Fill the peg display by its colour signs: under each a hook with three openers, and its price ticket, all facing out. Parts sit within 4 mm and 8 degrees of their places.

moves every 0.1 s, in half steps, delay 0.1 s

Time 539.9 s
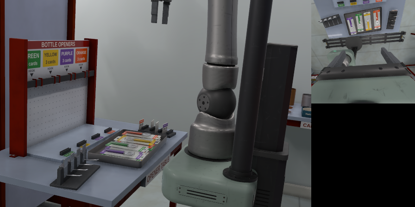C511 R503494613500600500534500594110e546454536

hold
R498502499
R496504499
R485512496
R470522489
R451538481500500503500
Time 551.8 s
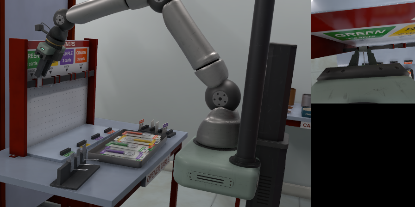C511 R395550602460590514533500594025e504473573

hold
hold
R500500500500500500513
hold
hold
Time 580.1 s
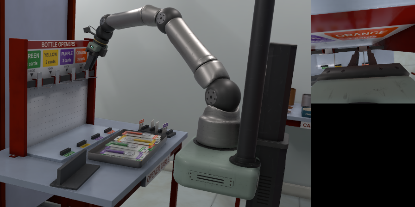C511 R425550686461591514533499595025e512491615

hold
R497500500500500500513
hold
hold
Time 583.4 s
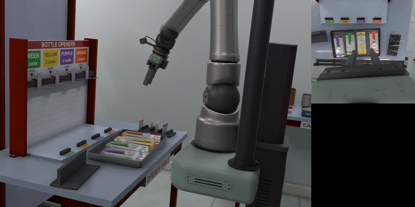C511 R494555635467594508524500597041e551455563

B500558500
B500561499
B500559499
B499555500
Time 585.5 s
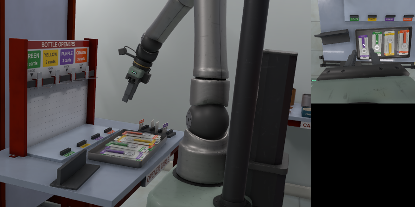C511 R478566590467594509524500597041e534463517

R500542500e500542500
R500542500e500542500
R500540500e500540500
R500538500e501538498
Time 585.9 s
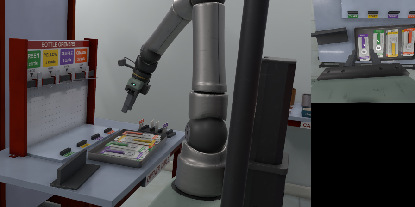C511 R478576591467594509524500597041e534473517

R500538500e500540500
R500540500e500540500
R498540499e500540500
R500540500e500540500
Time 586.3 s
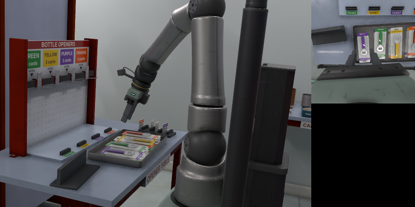C511 R478585590467594509524500597041e534481517

R500538500e500540497
R500540500e500540497
R500542500e500540500
R500540500e500540500
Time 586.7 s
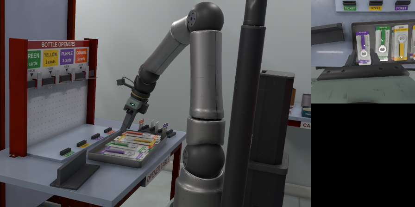C511 R478594590467594509524499597041e534490517

R500538500e501540498
R500532500e502540494
R502522501e502534491
R500512500e501518496
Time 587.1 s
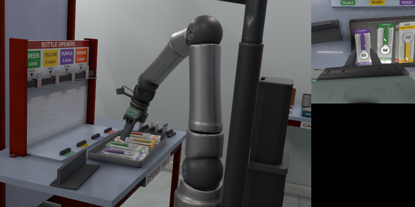C511 R478602590467594509524500597041e534499517

R500504500
hold
hold
hold
R500506500
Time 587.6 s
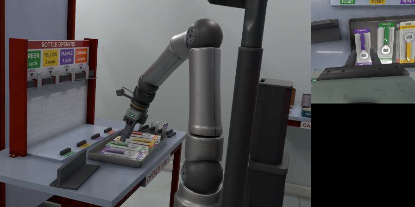C511 R478602590467594509524500597041e534502516

R497512500
R490526502
R485542503
R483548505
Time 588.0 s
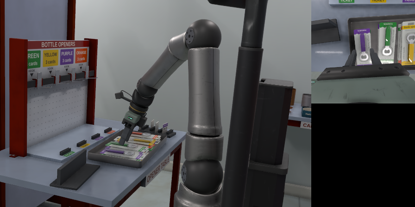C511 R477606591467594509524500597041e534502518

R485544503
R490532502
R494518501
hold
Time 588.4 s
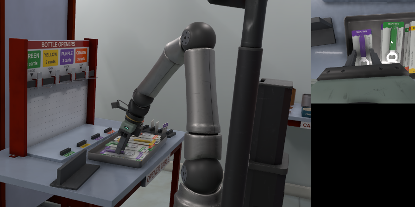C511 R474615592467594509524500597041e531504526

hold
hold
hold
R500500500500500500460
hold
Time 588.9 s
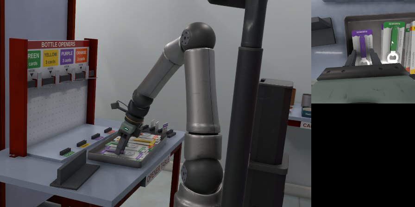C511 R474615591467594509524500597041e531504526

hold
hold
hold
R500494500
R500482500499502502500
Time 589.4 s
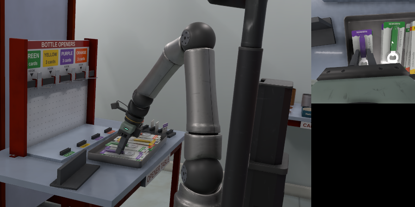C511 R474615591467594509524500597022e531504526

R499456502496504502500
R495434509490508502500
R487430520477524507500
R475442531460542511500
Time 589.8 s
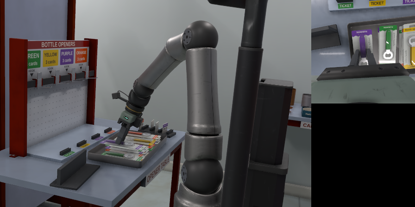C511 R473604593466594505530506595022e532503522

R465460544445556517500
R457472553434566521500
R455480559430572523500
R454480560430574523500
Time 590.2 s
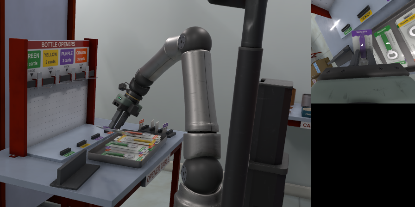C511 R465595603451586483563548561022e530507536

R454478563428574522500
R454478563428572522500e506538566
R455480566430572523500
R455478569430574523500
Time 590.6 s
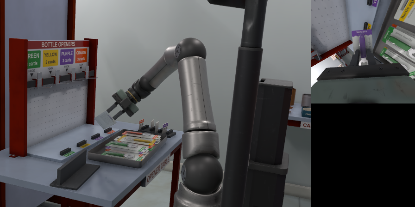C511 R455591617426563476567573487022e529516552

R455478569428574522500
R458478571428574522500
R458480574431574522500
R457480576431574522500
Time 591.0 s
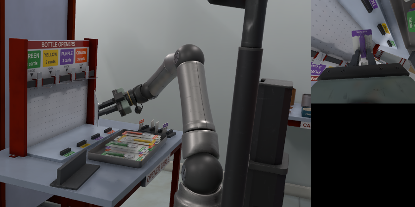C511 R445586633409541495529555421022e529521560

R454484573432572520500
R451486571439566518500
R452490556453550514500
R460494540470532509500
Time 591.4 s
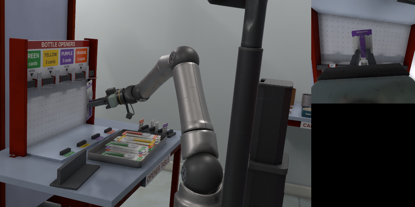C511 R435582649408531525478510403022e525523561

R475498521486516504500
R487498507497506500500
hold
hold
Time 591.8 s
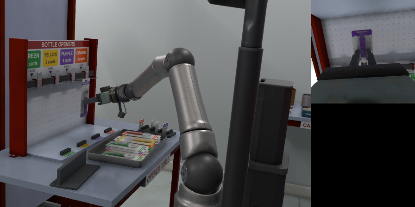C511 R430582653410531531467500406022e522525562

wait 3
R499500502
R495500503
R491500505
R485500506
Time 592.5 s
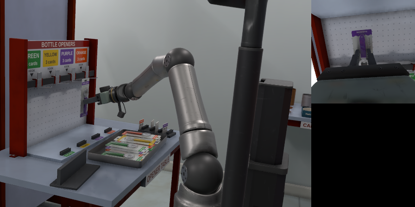C511 R429582653410532531467500406022e521525563

R482504506
R482506506
R479506506
R475504508
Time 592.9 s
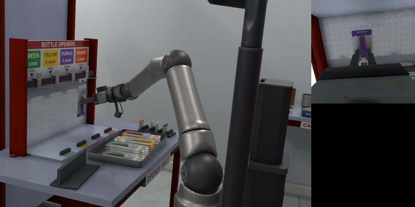C511 R426582655410532531467500406022e519527564

R472504509
R472502509
R475502508
R481504508
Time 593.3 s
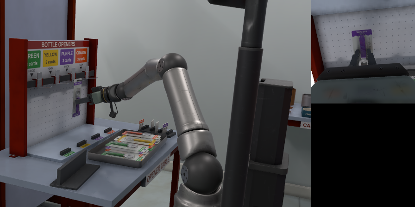C511 R420583657410532531467500406022e516530566

R488502506
R492500504
R496502502
hold
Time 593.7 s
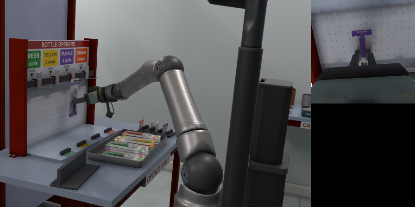C511 R417583658410532531467500406022e514532568

hold
hold
R500500500500500500518
hold
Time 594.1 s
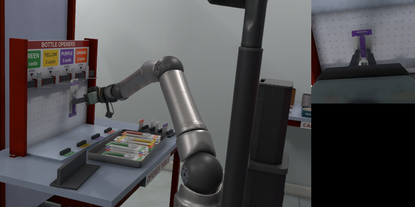C511 R417584658410532531467500406022e514532568

hold
hold
R504500498
R511500496
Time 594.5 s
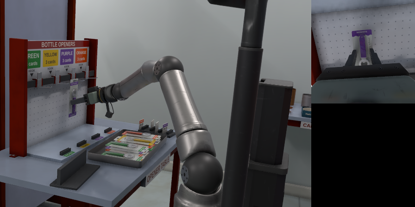C511 R417584658410532531467500406040e514532568

R530498488
R558500480
R577500472503496500500
R577502465507490498500
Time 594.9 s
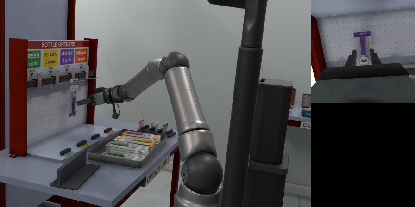C511 R426584655410531531467501406040e518528565

R566506456521478494500
R552512445541458487500
R544518435555442483500
R543522427566432479500
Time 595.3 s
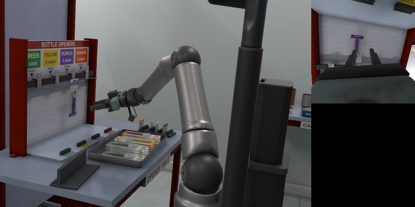C511 R440585644407532517490524403040e526523561

R546524421573426476500
R546526421574424478500
R547528422573422476500
R549530424573422476500
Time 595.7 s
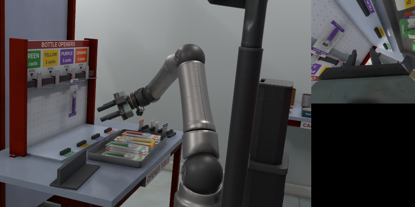C511 R450591627412546488543567439040e529521560

R550530425576422476500
R553530427576422476500
R554528430574422475500
R553528435574424475500
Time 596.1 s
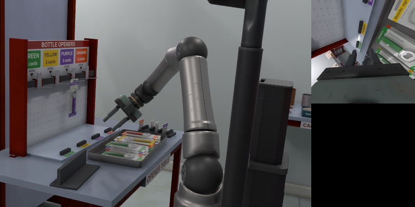C511 R461597611434571477570570515040e530515551

R551526436574424475500
R552524439573424476500
R547522445569430478500
R540518453559440481500
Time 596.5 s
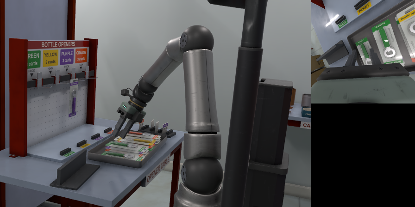C511 R473603597458591493550530581040e531506533

R529512467543454485500
R517506483525474492500
R506504492511490496500
hold
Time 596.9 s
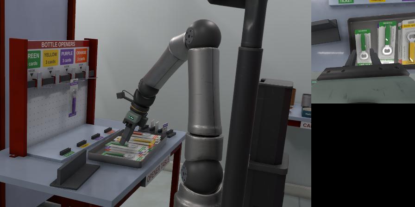C511 R478605591466594508526501597040e534502518

R500500500500500500500
hold
R500500500500500500500
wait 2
R497504500
R496510502
R492526504500502500500
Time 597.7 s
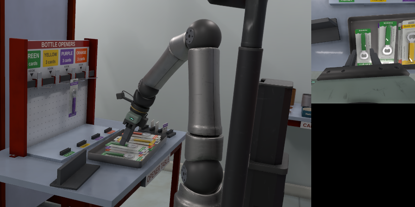C511 R478606590467594509524500597040e534502518

R486540504500504500500
R485546506500504500500
R486544504
R490532502500502500500
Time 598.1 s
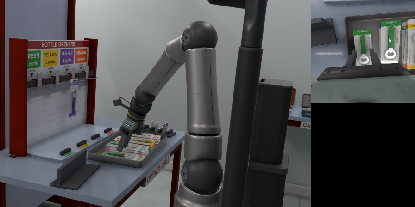C511 R475613591467594509526500596040e531503524

R496516502
R499506502
hold
hold
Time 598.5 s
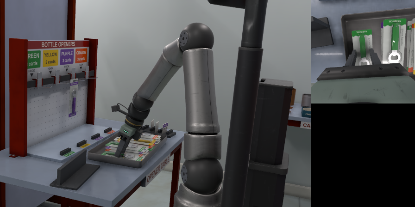C511 R474618592467594509527500596040e530505528

hold
R500500500500500500460
hold
hold
hold
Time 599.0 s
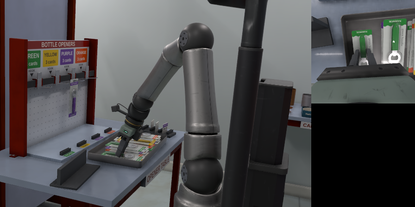C511 R474618592467594510527500596023e530505528

R500494500
R500488500
R500468500500502500500
R498440499497504500500
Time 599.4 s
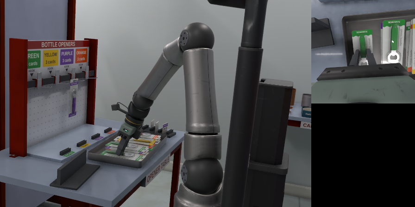C511 R474616592467594510528500596023e530504527

R491424498489510504500
R477424497475524508500
R461440494459542513500
R445460495442558518500
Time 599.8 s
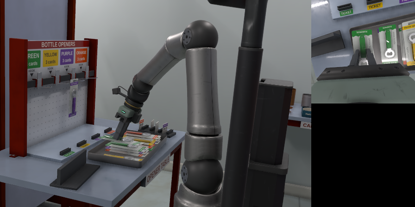C511 R470600591464593502541514590023e532503521

R435474494431568522500e492514555
R430480495429574525500e495516555
R430478498429574525500
R430478498427574524500
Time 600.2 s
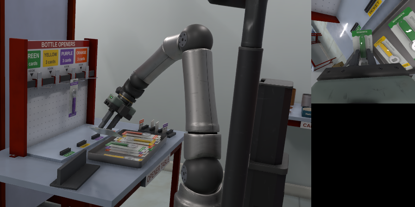C511 R456594590444580481571559540023e530505531

R429476499427574524500
R429478502429574525500
R431478506429576525500
R433478507429576525500
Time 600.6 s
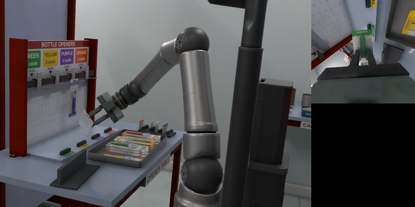C511 R440589590419556481559572462023e528508536

R434478509427574524500
R436480510428574522500
R433482513431574522500
R432486514434572521500
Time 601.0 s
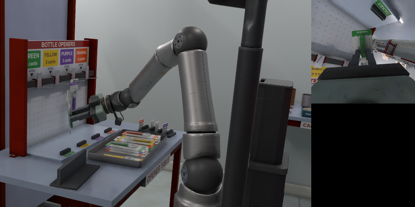C511 R425584593407536506510540409023e527507535

R436490515442560518500
R446494513460542511500
R461498510478524505500
R478500505490510502500
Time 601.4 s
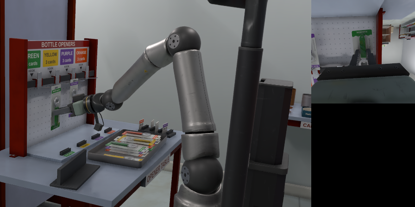C511 R412582596410532530469502405023e522508533

R490500502
hold
hold
hold
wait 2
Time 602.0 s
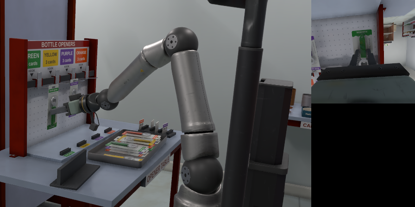C511 R410582597410532531467500406023e520508534

R497500500
R493500502501500498500
R489500504
R486502504
R483504505
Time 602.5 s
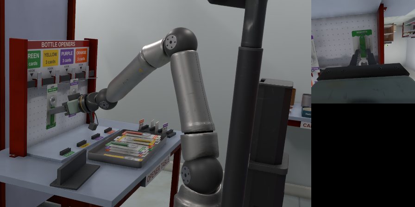C511 R409581597411532531467501406023e519509535

R482506506
R480504509
R476504511
R472502509e487512520
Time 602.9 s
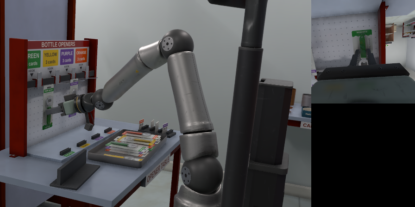C511 R405583599411532531467501406023e517510537

R472504509e488512518
R477504510e486512514
R479502506502500501500e487510510
R486502504
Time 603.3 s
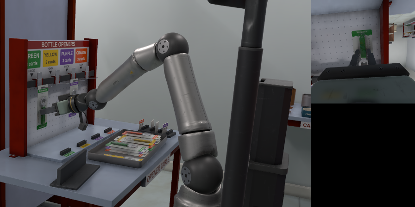C511 R399583601411532531467501406023e514513541

R492502504
hold
hold
hold
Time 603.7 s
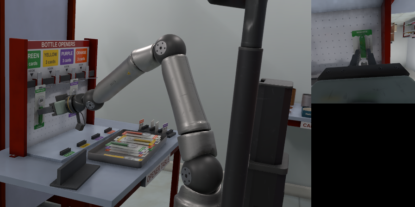C511 R397584602411532532467501406023e512514542

R500500500500500500518
hold
hold
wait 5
R504500498
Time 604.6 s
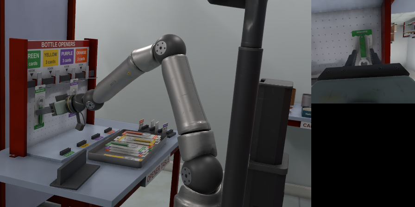C511 R397584602411532532467501406041e512514542

R511500496
R532498489
R558498480
R575500473503498500500
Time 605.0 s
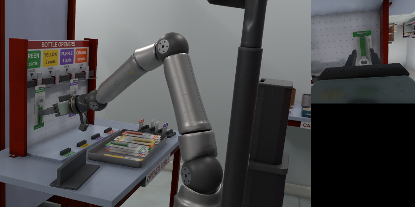C511 R402584600411532532467501406041e514513541

R578504473507492498500
R574508478521478494500
R566514481541458487500
R561520485556442481500
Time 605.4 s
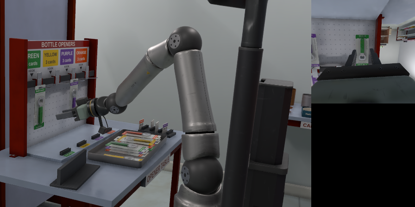C511 R419585594408531525479514403041e522508533

R563524486566432479500
R567528487572426478500
R571532488573424476500
R573532489574422475500
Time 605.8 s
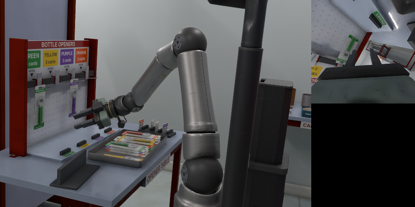C511 R431589591408539499524554420041e527508536

R573532492576422476500
R573532495574424478500
R575532496573424476500
R575532499574424475500
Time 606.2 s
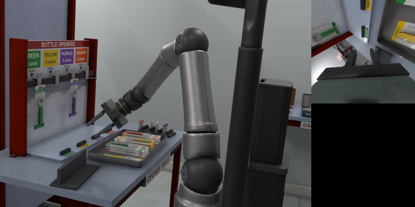C511 R449597589428565477567574495041e528508537

R576532502576424476500
R574530503574424478500
R575528506573424476500
R569524507567430477500
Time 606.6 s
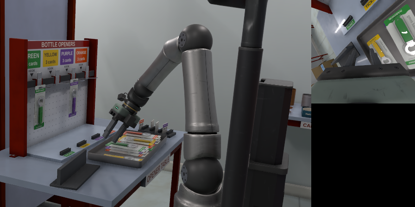C511 R466604589453587486558543569041e530505531

R559520506560440479500
R542514505545456485500
R523508503525474492500
R510504500511488496500
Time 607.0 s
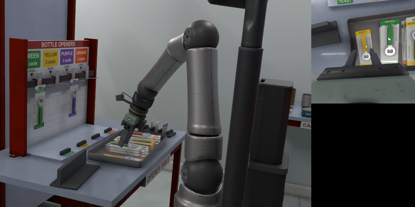C511 R477608590466594507527503596041e532503520

hold
R500500500
hold
hold
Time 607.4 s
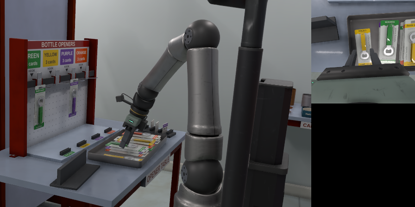C511 R478608590467594508524500597041e533502519

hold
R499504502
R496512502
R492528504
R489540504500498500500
